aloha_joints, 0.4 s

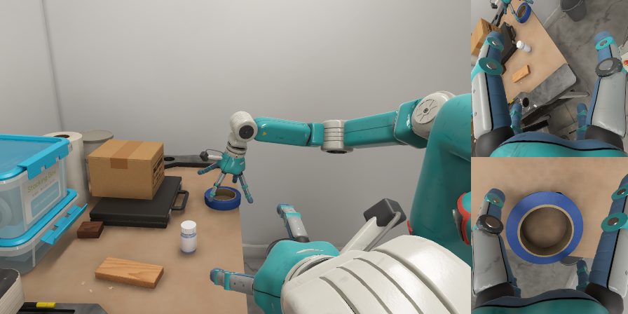R joints 24 63 -14 90 -124 88 -47, 479 -531 45, 21 -12 -97, -50 -87 0, 126, tips 0 -73 123, 93 0 111, 0 72 123, -93 0 111. L joints 55 48 -36 114 -80 64 -116, 418 60 240, -1 -81 -59, -100 1 0, 126, tips 0 73 123, 73 0 123, 0 -73 123, -73 0 123. Torso joints 417. Camera 493 325 480, -5 -93 -36, -100 3 6
[0.957, 0.844, -0.627, 1.984, -1.389, 1.125, -2.020, 1.00, 0.000, 0.073, 0.123, 0.073, 0.000, 0.123, 0.000, -0.073, 0.123, -0.073, 0.000, 0.123, 0.417, 1.092, -0.240, 1.576, -2.173, 1.539, -0.822, 1.00, 0.000, -0.073, 0.123, 0.093, 0.000, 0.111, 0.000, 0.072, 0.123, -0.093, 0.000, 0.111, 0.417]

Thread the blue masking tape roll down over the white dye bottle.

[0.957, 0.844, -0.627, 1.984, -1.388, 1.126, -2.021, 1.00, 0.000, 0.073, 0.123, 0.073, 0.000, 0.123, 0.000, -0.073, 0.123, -0.073, 0.000, 0.123, 0.408, 1.072, -0.259, 1.553, -2.194, 1.506, -0.819, 1.00, 0.000, -0.073, 0.123, 0.096, 0.000, 0.108, 0.000, 0.072, 0.123, -0.096, 0.000, 0.108, 0.417]
